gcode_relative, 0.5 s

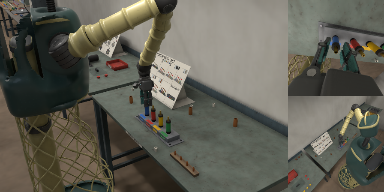R 497 -117 123, -1 -6 -100, 5 -100 6, 40. Base. Camera -44 -1700 957, 29 86 -43, 94 -34 -5

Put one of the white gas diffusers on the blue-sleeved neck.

G91 G1 X2.3 Y10.4 Z48.8
